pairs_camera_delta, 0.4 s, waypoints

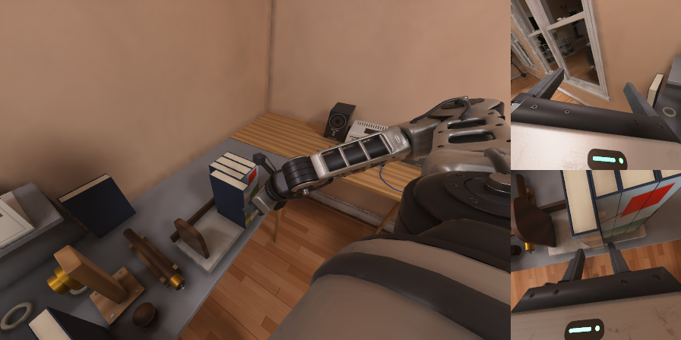R -8 99 525, -47 43 77, 55 -54 64, 43. L -561 411 -158, -99 13 -5, -8 -25 96, 110. Base. Head -40 40. Camera 1356, 0 -76 -64

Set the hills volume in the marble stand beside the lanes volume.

R: position x=-2 y=-1 z=+1 rotation rx=+0.1 ry=+0.0 rz=+0.1 grip=-30 | L: position x=+0 y=+0 z=+0 | base forward=+0 left=+0 turn_left=+0.0
